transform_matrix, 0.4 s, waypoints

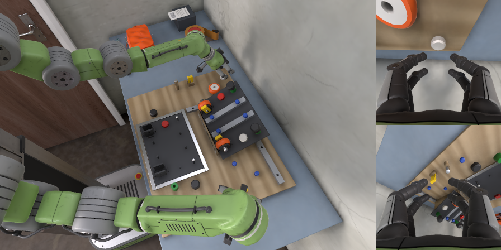R 537 -325 177, 21 23 -95, -74 67 0, 40, tips 18 -28 146, 18 28 146, -18 28 146, -18 -28 147. L 782 243 73, 59 -1 -81, 2 100 0, 46, tips 18 31 147, 18 -31 146, -18 -31 147, -18 31 147. Base. Camera 409 -405 856, 11 48 -87, 93 -35 -8
right matrix: -0.636 -0.744 0.206 0.537 -0.708 0.669 0.228 -0.325 -0.307 -0.001 -0.952 0.177; gripper: 0.040; thumb: 0.018 -0.028 0.146; index: 0.018 0.028 0.146; middle: -0.018 0.028 0.146; ring: -0.018 -0.028 0.147
left matrix: -0.809 0.024 0.587 0.782 0.019 1.000 -0.015 0.243 -0.588 -0.001 -0.809 0.073; gripper: 0.046; thumb: 0.018 0.031 0.147; index: 0.018 -0.031 0.146; middle: -0.018 -0.031 0.147; ring: -0.018 0.031 0.147
base: 0.000 0.000 0.000

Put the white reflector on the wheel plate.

right matrix: -0.636 -0.744 0.207 0.537 -0.708 0.669 0.227 -0.325 -0.308 -0.003 -0.952 0.177; ring: -0.018 -0.028 0.146
left matrix: -0.809 0.020 0.587 0.784 0.016 1.000 -0.012 0.243 -0.587 0.000 -0.809 0.063; gripper: 0.042; thumb: 0.018 0.028 0.146; index: 0.018 -0.028 0.146; middle: -0.018 -0.026 0.146; ring: -0.018 0.027 0.146
